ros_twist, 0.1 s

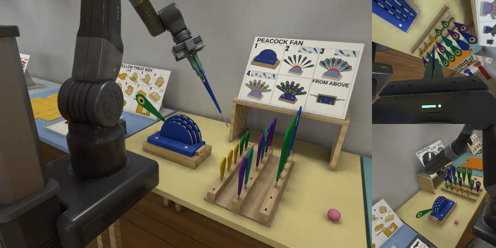R 484 -74 374, 1 -57 -82, 74 -55 39, 3. Base. Camera -319 -504 557, 79 47 -40, 53 -85 3

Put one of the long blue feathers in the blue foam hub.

twist: {linear: {x: 0.040, y: 0.253, z: 0.024}, angular: {x: -0.26, y: 0.34, z: 0.48}}
gripper: {position: 0.000}
cmd_vel: {linear: {x: 0.000, y: 0.000}, angular: {z: 0.00}}
